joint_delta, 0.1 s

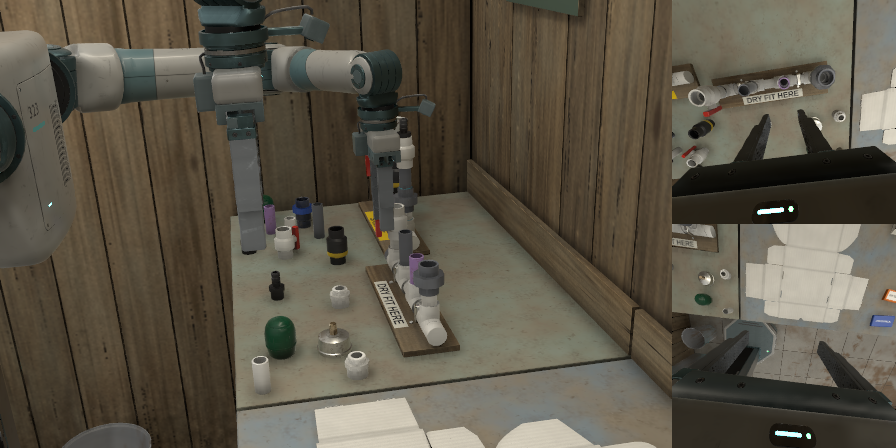R joints -16 134 26 130 127 -67 49, 417 -314 397, 0 0 -100, 0 -100 0, 128. L joints 83 32 -82 96 84 -94 65, 635 154 201, 1 -1 -100, 3 -100 1, 51. Torso joints 763. Base. Camera 440 -1114 682, 8 93 -36, 99 -11 -6

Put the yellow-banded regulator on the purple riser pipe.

R499500500500499500501500 L476600503564496511464500 B500500500
